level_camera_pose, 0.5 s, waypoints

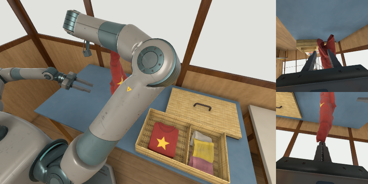R -138 320 652, 29 64 71, -93 1 38, 3. L -340 631 641, 89 45 -5, 6 0 100, 49. Base. Camera 1658, 1 72 69, 100 -1 0
R466580413529564571407501538003 L415658410589545495506500600049 B500500500

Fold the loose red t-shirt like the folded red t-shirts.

R465580413529564571407501538003 L427663414586543474528501596049 B500499500
